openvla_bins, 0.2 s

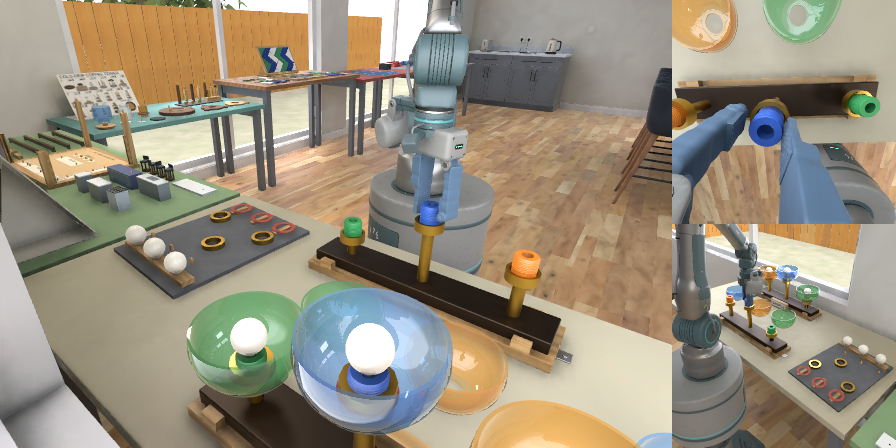R 161 -30 729, -1 90 44, -56 -37 74, 46. Base. Camera 484, 1 -90 -44

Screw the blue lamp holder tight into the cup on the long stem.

128 127 128 128 128 128 77 128 128 128
